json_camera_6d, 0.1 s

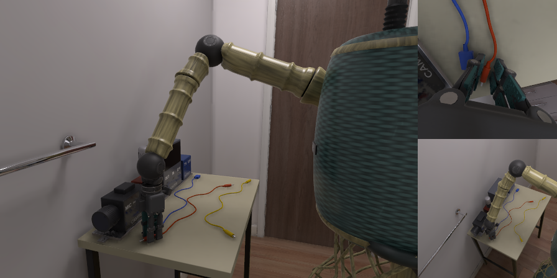R -186 311 835, -2 98 18, 61 16 -78, 22. Base. Camera 495, 0 -98 -20
{"arm": {"position": [-0.186, 0.311, 0.835], "rotation": [0.792, -0.094, 0.603, 0.610, 0.159, -0.776], "gripper": 0.022}, "base": [0.000, 0.000, 0.000]}

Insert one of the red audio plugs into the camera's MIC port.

{"arm": {"position": [-0.185, 0.313, 0.836], "rotation": [0.792, -0.087, 0.604, 0.610, 0.154, -0.777], "gripper": 0.000}, "base": [0.000, 0.000, 0.000]}
